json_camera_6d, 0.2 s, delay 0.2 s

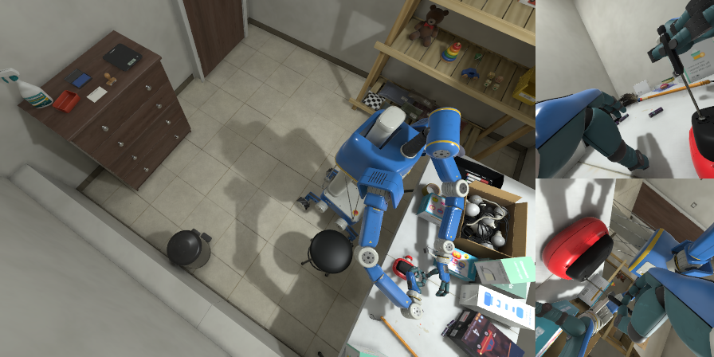R 799 477 1326, 89 -35 31, -45 -82 36, 0, tips 18 36 106, 19 52 109, 7 45 62. L 881 574 1384, -31 82 47, -13 -53 84, 85, tips 15 3 124, 21 -97 125, 4 -97 125. Base. Camera 1531, 2 -38 -92
{"right": {"position": [0.799, 0.477, 1.326], "rotation": [-0.129, 0.458, 0.880, -0.445, -0.819, 0.361], "gripper": 0.000, "thumb": [0.018, 0.036, 0.106], "index": [0.019, 0.052, 0.109], "middle": [0.007, 0.045, 0.062]}, "left": {"position": [0.881, 0.574, 1.384], "rotation": [-0.941, -0.201, -0.272, -0.129, -0.530, 0.838], "gripper": 0.085, "thumb": [0.015, 0.003, 0.124], "index": [0.021, -0.097, 0.125], "middle": [0.004, -0.097, 0.125]}, "base": [0.000, 0.000, 0.000]}

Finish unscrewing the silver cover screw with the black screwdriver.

{"right": {"position": [0.799, 0.475, 1.322], "rotation": [-0.128, 0.458, 0.880, -0.446, -0.819, 0.362], "gripper": 0.000, "thumb": [0.020, 0.052, 0.098], "index": [0.023, 0.034, 0.092], "middle": [0.007, 0.045, 0.063]}, "left": {"position": [0.881, 0.574, 1.384], "rotation": [-0.941, -0.201, -0.272, -0.129, -0.531, 0.838], "gripper": 0.085, "thumb": [0.015, 0.003, 0.124], "index": [0.021, -0.097, 0.125], "middle": [0.004, -0.097, 0.125]}, "base": [0.000, 0.000, 0.000]}
